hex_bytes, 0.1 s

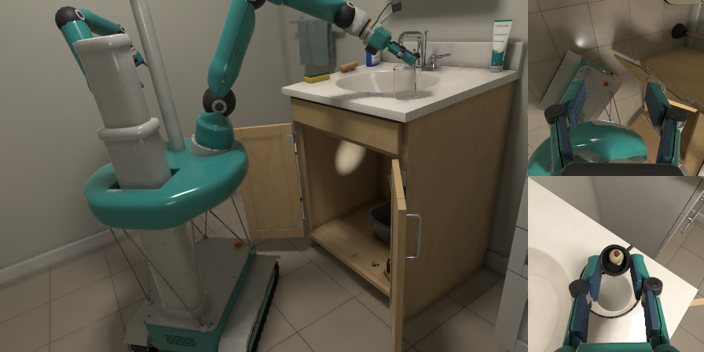R 409 201 1083, 74 61 -29, -36 0 -93, 32. L -570 231 1637, 29 95 14, 90 -32 30, 65. Camera 1185, -6 43 90, 99 14 0

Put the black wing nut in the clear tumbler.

7CC80081480F79D814FFF800800800800800800517
